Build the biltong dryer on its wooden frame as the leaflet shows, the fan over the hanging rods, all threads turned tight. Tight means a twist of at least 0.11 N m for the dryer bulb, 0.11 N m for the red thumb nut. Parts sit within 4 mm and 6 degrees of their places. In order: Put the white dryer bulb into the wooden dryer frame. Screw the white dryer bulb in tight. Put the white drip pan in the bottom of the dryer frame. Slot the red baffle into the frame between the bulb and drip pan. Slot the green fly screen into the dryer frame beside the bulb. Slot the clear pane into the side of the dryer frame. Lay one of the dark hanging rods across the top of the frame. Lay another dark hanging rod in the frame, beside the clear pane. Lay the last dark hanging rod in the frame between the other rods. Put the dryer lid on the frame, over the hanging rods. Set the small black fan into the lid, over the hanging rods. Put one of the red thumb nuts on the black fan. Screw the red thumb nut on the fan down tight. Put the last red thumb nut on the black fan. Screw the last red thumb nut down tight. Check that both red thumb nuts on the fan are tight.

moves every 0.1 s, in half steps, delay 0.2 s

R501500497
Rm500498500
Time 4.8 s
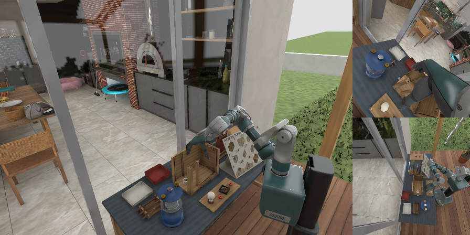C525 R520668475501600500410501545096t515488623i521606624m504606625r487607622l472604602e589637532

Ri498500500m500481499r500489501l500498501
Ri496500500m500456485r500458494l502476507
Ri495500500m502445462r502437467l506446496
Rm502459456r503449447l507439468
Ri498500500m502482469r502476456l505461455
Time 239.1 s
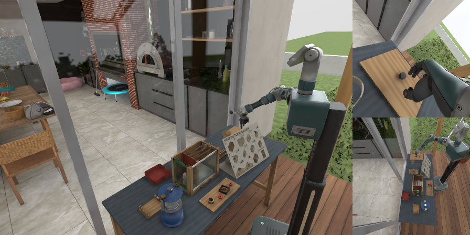C525 R646735671504600499553499584044t515518624i524577625m506576625r490541566l478539560e694638620

R520540539502534504500
R513528525504528503500
R508516512503522501500
R505506502
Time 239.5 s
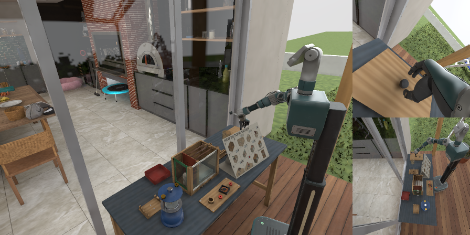C525 R649743679502600499570499572044t515518624i524577625m506576625r490541566l478539560e686646618

hold
hold
hold
hold
R501512493500502500500
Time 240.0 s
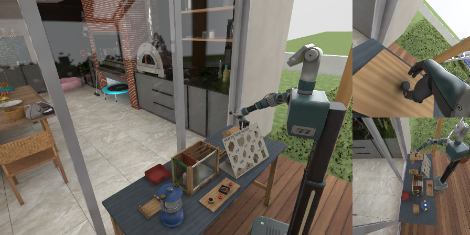C525 R650744679502600500573499568044t515518624i524577625m506576625r490541566l478539560e684647618

R503528487
R503538487
R501536493
R501534497
R501530497
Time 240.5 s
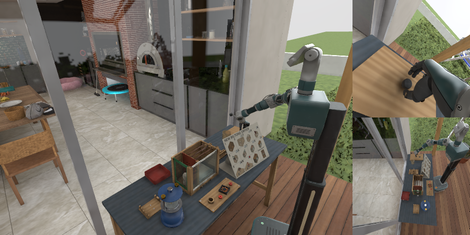C525 R650750678502600499574499568044t515518624i524577625m506576625r490541566l478539560e681652616

R501516497
R501504497
hold
Rt500505500i500495500m500495500
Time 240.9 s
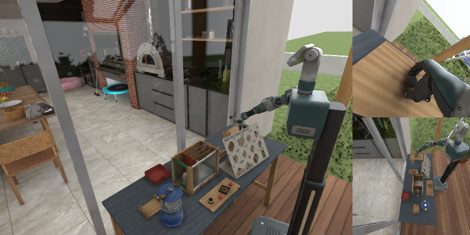C525 R650755678502600499574499568044t515517624i524577625m506576625r490541566l478539560e678655614

hold
Rt500505500i500495500m500495500
Rt500505500i500495500m500495500
Rt500505500i500495500m500495500
Rt500505500i500495500m500495500
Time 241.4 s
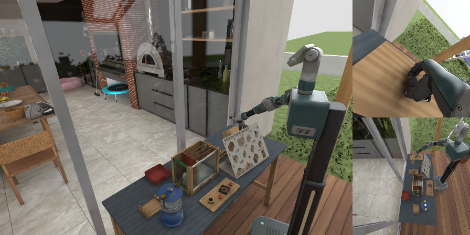C525 R650755678502600499574499568035t515521625i524571625m506571625r490541566l478539560e678655614

Rt500505500i500495500m500495500
Rt500506500i500495500m500495500
Rt500506500i500494500m500495500
Rt500507500i500494500m500495500
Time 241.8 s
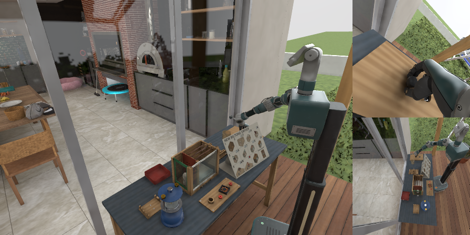C525 R650755678502600499574499568025t515525625i524565626m506564625r490541566l478539560e678655614

Rt500502499i500496500m500495500
Ri500500499m500494499
Rm500494499
Rt500509499i499496499m500498499
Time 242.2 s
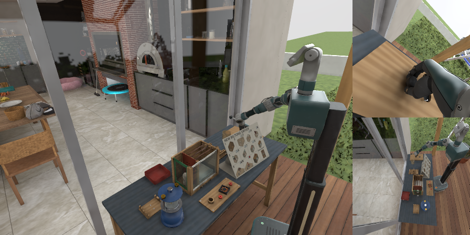C525 R650755678502600499574499568019t515526625i524561626m506559626r490541566l478539560e678655614

Rt501514497i499493499m500497498r500500498l501501498
Rt501518496i499492498m500495497r500500497
Rt501516496l501501497
Rm499493497r500500497
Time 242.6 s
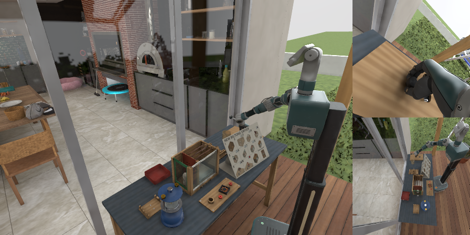C525 R650755678502600499574499568017t515527625i524560626m506559626r490541565l479539559e678655614

Rr500500497l500500498
Rl500500498
Rr500500497l500500498
R503490496
R503476496r500501497l500501498
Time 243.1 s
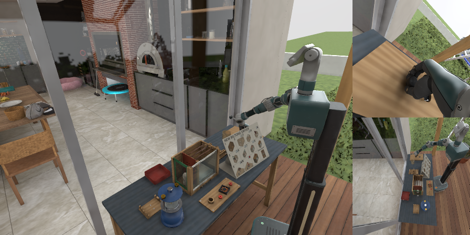C525 R650755678501600499574499568016t515528625i524560625m506559626r490541561l479540555e678655614

R501470497
R501478497
R500488496t501514497i498493498r500501498l500501498e495494503
Re492496502
